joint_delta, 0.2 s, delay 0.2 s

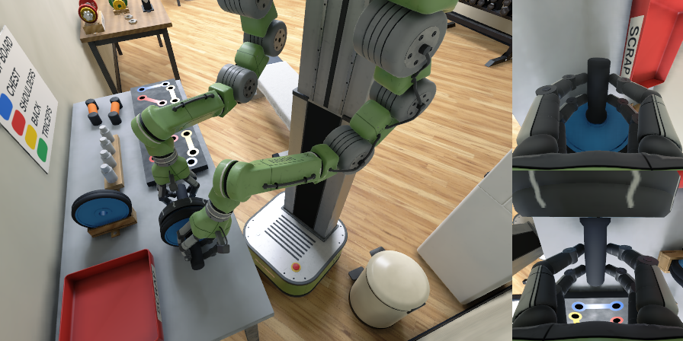R joints -10 -32 80 57 50 -130 81, 449 -120 80, 3 6 -100, 92 -39 0, 28, tips 19 -24 146, 18 19 146, -18 18 146, -18 -26 146. L joints -18 -30 61 76 155 93 -33, 518 46 81, 46 -20 -87, 79 -35 50, 27, tips 18 22 146, 18 -21 146, -18 -22 146, -18 22 146. Torso joints 745. Base. Camera 611 383 731, -45 -48 -75, -71 70 -3

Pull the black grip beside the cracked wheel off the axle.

R500500501499501499501482t500544472i500445453m500446453r500559455 L500501499500500499501482t500457471i500555453m500556453r500444454 B500500500
